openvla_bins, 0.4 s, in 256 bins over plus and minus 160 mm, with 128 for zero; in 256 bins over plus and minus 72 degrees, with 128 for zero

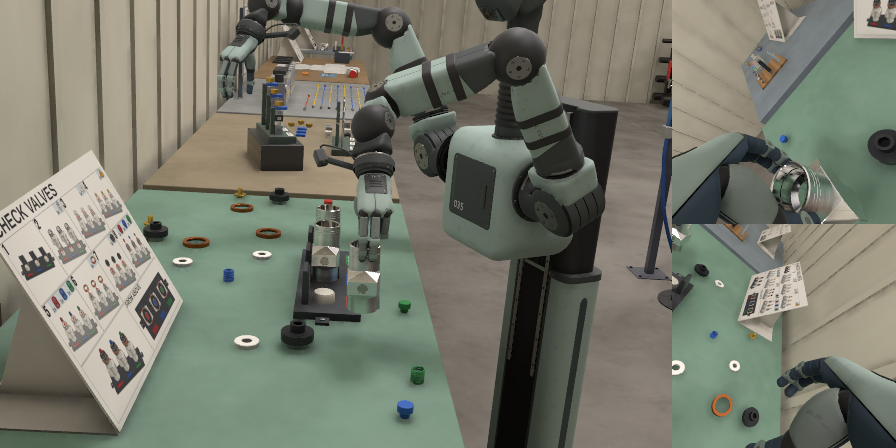R -207 -283 1674, -6 95 30, -52 23 -82, 60, tips 13 3 105, 20 76 106, 5 75 106, -8 34 55. L 46 39 1226, -5 95 29, -8 -30 95, 42, tips 13 -9 104, 20 -63 105, 5 -64 105, -8 -36 47. Base. Camera 547, 5 -96 -29

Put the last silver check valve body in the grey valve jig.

127 128 131 128 128 128 191 128 128 128 128 128 128 128 128 128 128 128 128 127 127 130 128 128 128 88 128 128 128 128 128 128 128 128 128 128 128 128 124 53 128
